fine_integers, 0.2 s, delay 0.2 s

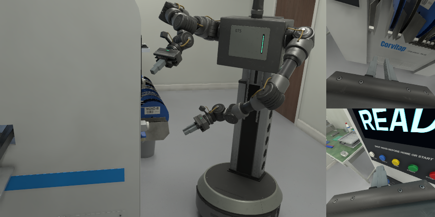R 805 -137 1116, 87 -10 -48, -11 -99 1, 0. L 453 -174 715, 62 -62 -48, -71 -71 0, 20. Camera 1847 614 1416, -78 -53 -34, -57 82 3
80474,-13660,111587,26438,-1360,15726,0,45314,-17439,71455,22307,-9210,13141,1975

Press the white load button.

86630,-8960,109038,23436,-2339,18815,0,45317,-17457,71449,22306,-9212,13140,1975
